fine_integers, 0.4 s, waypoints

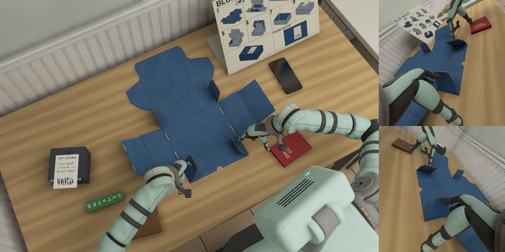R 421 -132 63, -19 8 -98, 76 64 -10, 62, tips 13 -11 103, 20 91 103, 5 37 62. L 428 129 62, -20 -7 -98, -72 68 10, 61, tips 13 11 103, 19 -89 104, 5 -37 62. Base. Camera 80 271 1323, 37 -18 -91, -47 -88 -2
42096,-13162,6266,-12453,-26579,139,6206,1272,-1063,10321,2017,9140,10342,526,3667,6225,42804,12868,6237,11739,-26840,-278,6096,1271,1062,10321,1938,-8927,10420,530,-3662,6225,0,0,0

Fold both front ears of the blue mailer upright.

42095,-9762,2466,-12447,-26562,162,5898,1258,-1031,10331,1453,8773,10503,543,3616,6271,42629,9562,2437,11699,-26849,-294,6088,1267,1029,10332,1350,-8980,10310,544,-3611,6267,3,-16,9
